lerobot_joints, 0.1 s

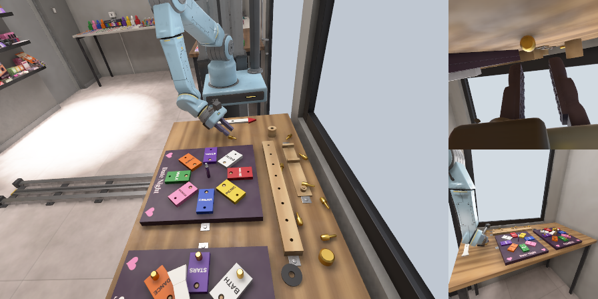R joints 24 50 5 129 82 57 -14, 491 6 17, 39 70 -60, -87 49 1, 24. Torso joints 511. Base. Camera 1169 35 471, -78 -6 -62, 1 99 -10
{"j1.pos": 24.4, "j2.pos": 50.0, "j3.pos": 5.4, "j4.pos": 129.0, "j5.pos": 82.4, "j6.pos": 57.1, "j7.pos": -14.1, "grip.pos": 34, "t1.pos": 510.9, "forward.pos": 0.0, "left.pos": 0.0, "turn_left.pos": 0.0}

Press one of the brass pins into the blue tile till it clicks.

{"j1.pos": 24.4, "j2.pos": 51.7, "j3.pos": 5.4, "j4.pos": 128.6, "j5.pos": 83.3, "j6.pos": 57.1, "j7.pos": -16.3, "grip.pos": 34, "t1.pos": 510.9, "forward.pos": 0.0, "left.pos": 0.0, "turn_left.pos": 0.0}
